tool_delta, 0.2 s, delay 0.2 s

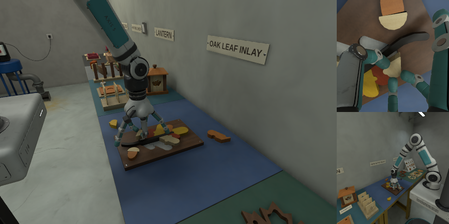R -105 397 561, 0 100 0, -40 0 92, 27, tips 0 -21 133, 96 -31 142, 13 17 133, -13 17 133, -94 -31 143. Base. Camera 439, 0 48 88, 100 1 0

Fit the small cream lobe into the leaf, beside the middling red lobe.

R498499510499500495485t500503498i503499498m498498499r501497498l495499498 B500500500
